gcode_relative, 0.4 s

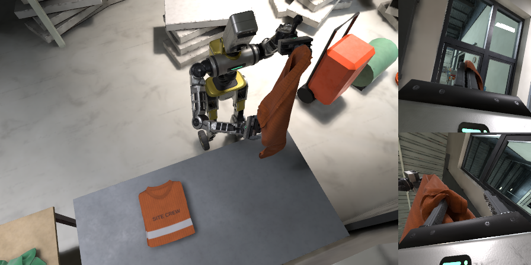R 583 -112 1395, 46 9 88, 77 -53 -35, 86. L 546 8 1770, 85 -18 50, -21 -98 0, 3. Base. Camera 1018 -526 2430, -44 13 -89, 35 94 -4

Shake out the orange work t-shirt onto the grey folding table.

T1 G91 G1 X4.2 Y8.5 Z-3.3 A5.1 B0.3 C10.4 S85.6
T2 G91 G1 X0.0 Y0.0 Z0.0 A0.0 B0.0 C0.0 S0.0
